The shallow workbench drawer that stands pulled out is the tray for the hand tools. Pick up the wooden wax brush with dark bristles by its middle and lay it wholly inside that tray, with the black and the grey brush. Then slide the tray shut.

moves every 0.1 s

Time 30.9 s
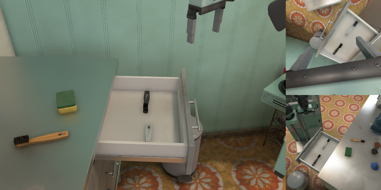C536 R547588444500600500425500434110e629511433

R500500499500500500497
R493503497501498501500
R481508493501494504491
R468514489502490506500
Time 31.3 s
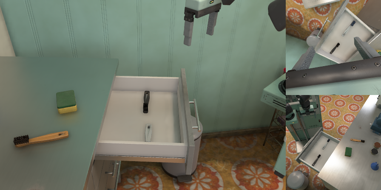C536 R542590442497600501428498430101e627511433

R458519486502487508495
R452521484502485510500
R450521484503484510494
R451521484503485510500
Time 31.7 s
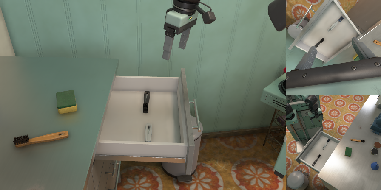C536 R522599436484599503445493416090e614512436

R450522483503485510495
R451521483503485511500
R450521483503484511494
R451521483502484510500
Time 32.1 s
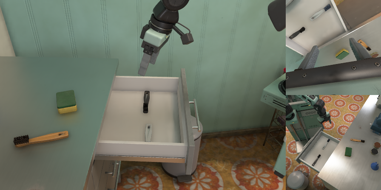C536 R501608429470595502466491406079e598516437

R451521483502485510494
R451520484503485511500
R451520483503484511495
R451520482503484510500
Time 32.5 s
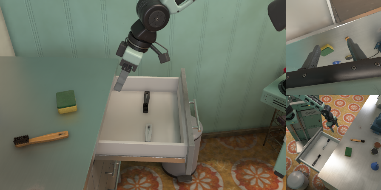C536 R481617423457590497489491401068e582524438

R451521483502485510494
R451521483502485511500
R452520483503484511495
R453520482503484510500
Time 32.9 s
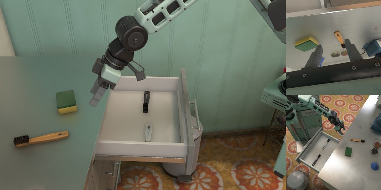C536 R460626416447584489512495401057e567535440

R452521483503485510500
R453523484502488509500
R455525484501493506500
R463523487
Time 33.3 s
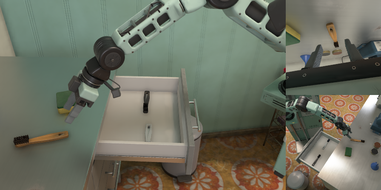C536 R441636409441579483527500404057e552552440

R472518490
R483510495
R493504498
hold
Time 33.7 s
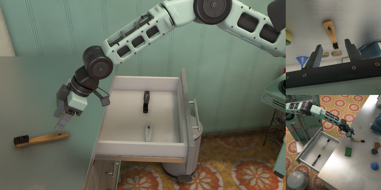C536 R435640408441579484527500404057e546562438

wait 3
R501498499
hold
R501498499
hold
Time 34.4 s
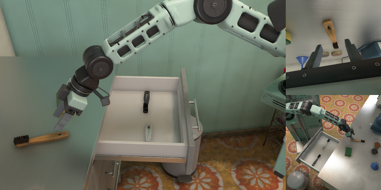C536 R435640408441579484527500404057e546562438

hold
R500500499
R492506498500499499500
R483513496
R476519495501500498500
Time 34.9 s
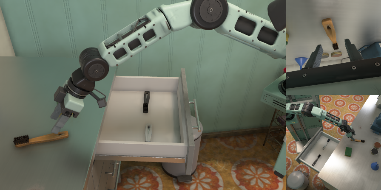C536 R431643407442580483527499404057e543567437

R475520494501500498500
R481518494
R488515497
R491512497
